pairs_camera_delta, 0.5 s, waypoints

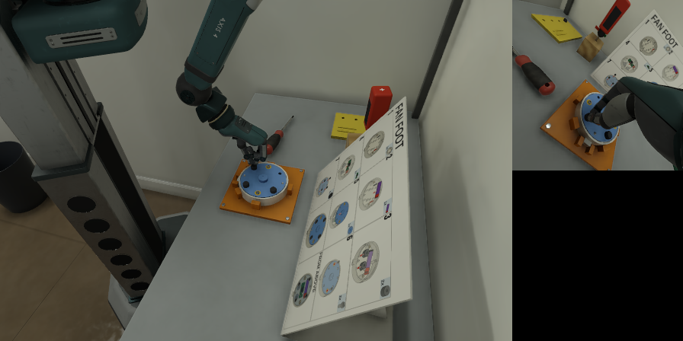R -7 -26 814, 6 70 72, 96 15 -22, 0, tips 15 40 124, 17 51 125, 6 43 72. Base. Camera 632, -5 -70 -71

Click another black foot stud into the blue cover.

position x=+1 y=+8 z=+8 rotation rx=+0.1 ry=+0.1 rz=+0.1 grip=+1 thumb thumb_x=+1 thumb_y=+7 thumb_z=-2 index index_x=+1 index_y=-8 index_z=-3 middle middle_x=+0 middle_y=+0 middle_z=-3 | base forward=+0 left=+0 turn_left=+0.0
